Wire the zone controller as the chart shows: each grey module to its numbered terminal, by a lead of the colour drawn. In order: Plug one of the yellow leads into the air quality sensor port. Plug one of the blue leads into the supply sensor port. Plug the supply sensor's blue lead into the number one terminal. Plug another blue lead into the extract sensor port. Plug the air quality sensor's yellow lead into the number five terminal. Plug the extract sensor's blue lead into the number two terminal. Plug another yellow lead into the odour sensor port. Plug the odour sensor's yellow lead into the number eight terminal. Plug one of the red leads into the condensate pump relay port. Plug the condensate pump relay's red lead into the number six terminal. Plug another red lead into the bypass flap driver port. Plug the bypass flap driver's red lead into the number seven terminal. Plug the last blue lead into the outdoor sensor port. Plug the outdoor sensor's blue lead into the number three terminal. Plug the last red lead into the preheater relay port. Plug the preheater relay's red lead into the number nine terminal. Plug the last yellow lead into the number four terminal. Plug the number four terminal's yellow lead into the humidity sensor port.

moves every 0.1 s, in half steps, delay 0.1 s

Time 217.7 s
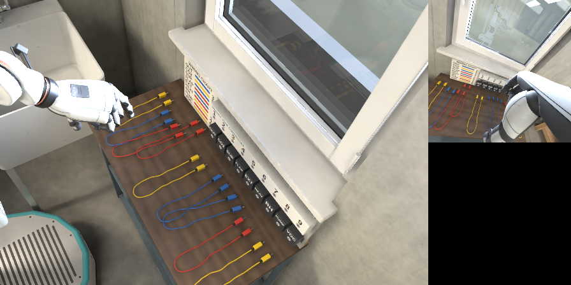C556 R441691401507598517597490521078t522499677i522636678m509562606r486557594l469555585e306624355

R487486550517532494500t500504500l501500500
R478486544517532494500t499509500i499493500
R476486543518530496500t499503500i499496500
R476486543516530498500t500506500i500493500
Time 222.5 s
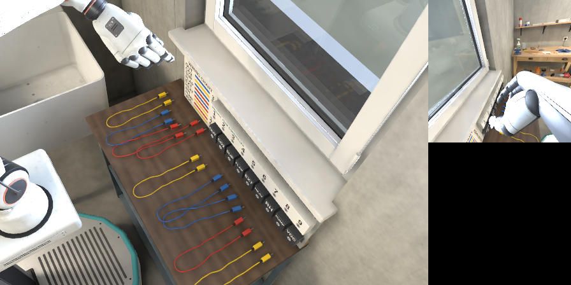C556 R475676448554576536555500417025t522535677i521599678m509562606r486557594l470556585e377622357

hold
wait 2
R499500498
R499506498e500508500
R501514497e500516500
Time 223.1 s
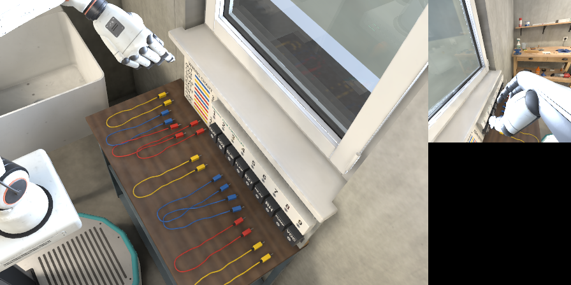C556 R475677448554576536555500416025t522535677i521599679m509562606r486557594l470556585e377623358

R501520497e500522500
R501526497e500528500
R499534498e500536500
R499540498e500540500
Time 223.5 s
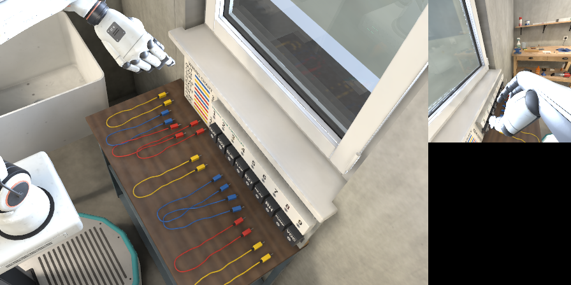C556 R476683448554576536555500416025t522535677i521599679m509562606r486557594l470556585e377629358

R499544498e500540500
R501550497e501540502
R501546497e500540500
R499542498e500542500
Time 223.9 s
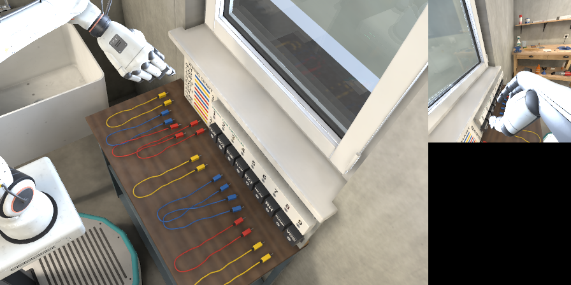C556 R476693448554576536555500417025t522535677i521599679m509562606r486557594l470556585e377638358

R499538498e500542500
R499540498e500542500
R501540497e500542500
R501540497e500542500
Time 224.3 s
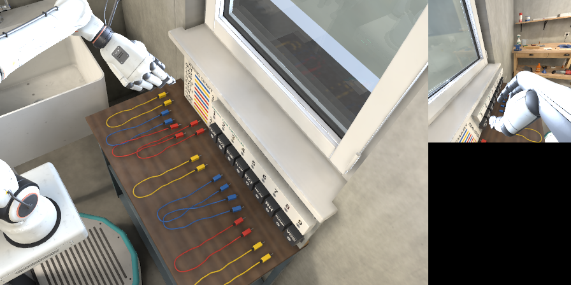C556 R476702449554576536555500417025t522535677i521599679m509562606r486557594l470556585e377647358

R499542498e500542500
R499540498e500542500
R499540498e500542500
R501538497e500542500
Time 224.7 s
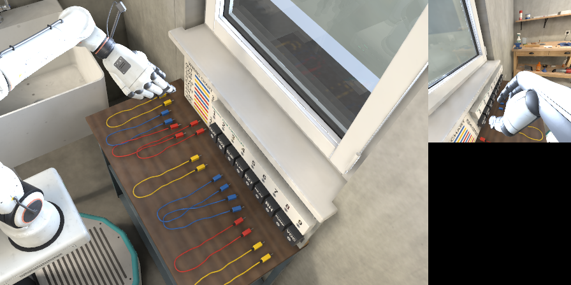C556 R476711449554576536555500417025t522535677i521599679m509562606r486557594l470556585e377656358

R501542497e500542500
R499542498e500542500
R499542498e500542500
R499540498e500542500
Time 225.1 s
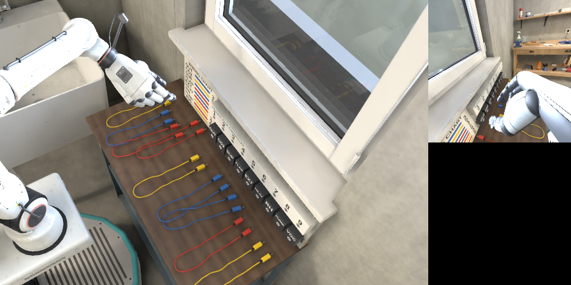C556 R476720449554576536555500416025t522535677i521599679m509562606r486557594l470556585e377665358

R501538497e499542498
R501540497e500542500
R499540498e500542500
R499542498e500542500
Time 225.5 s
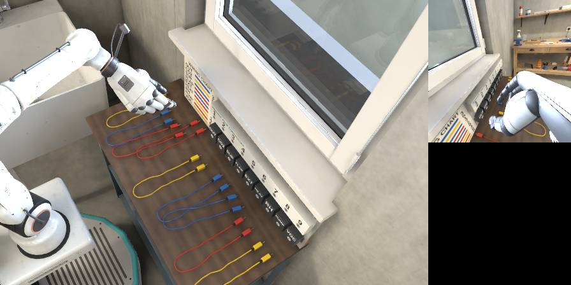C556 R476729448554576536555500416025t522535677i521599679m509562606r486557594l470556585e377674358

R499540498e500540500
R501538497e500540500
R501538497e500540500
R499540498e500540500
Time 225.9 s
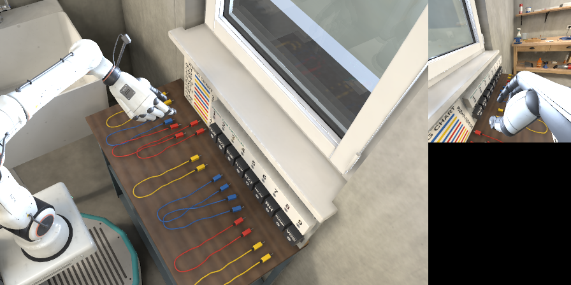C556 R476738448554576536555500416025t522535677i521599679m509562606r486557594l470556585e377683358

R499538498e500540500
R499540498e500542500
R501542497e500542500
R501540497e500542500
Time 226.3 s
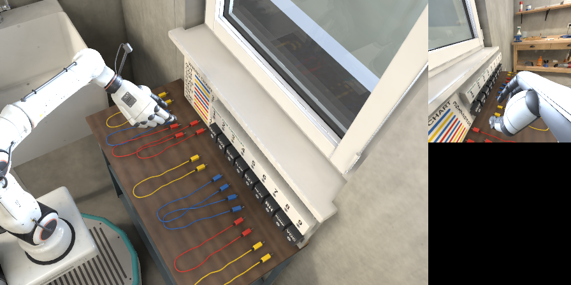C556 R475747448554576536555500416025t522535677i521599679m509562606r486557594l470556585e377692358

R499540498e500542500
R499538498e500542500
R499540498e500542500
R501540497e500542500
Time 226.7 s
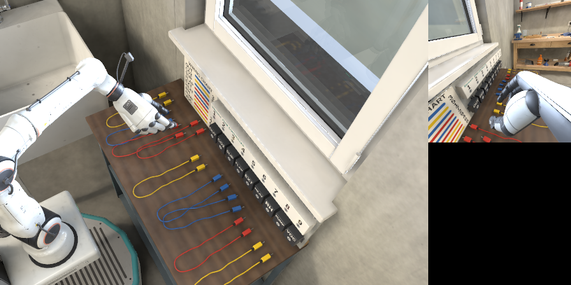C556 R475757448554576536555500416025t522535677i521599679m509562606r486557594l470556585e377701358

R499538498e500542500
R499534498e500542500
R500528500e500540500
R502520499e500528500
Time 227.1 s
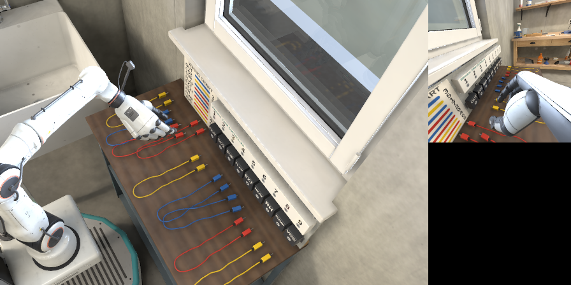C556 R475764448554576536555500416025t522535677i521599679m509562606r486557594l470556585e377710358

R502512499e500516500
R499506498
hold
hold
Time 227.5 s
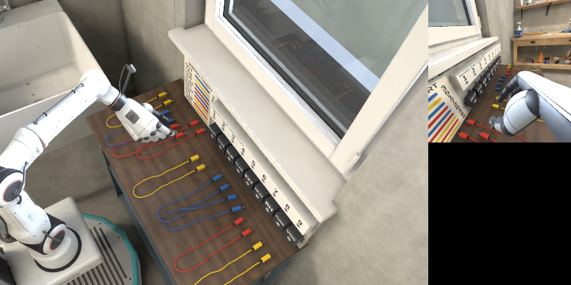C556 R475767448554576536555500416025t522535677i521599679m509562606r486557594l470556585e377712357

hold
R524500467
R549502437499500503500
R552516433
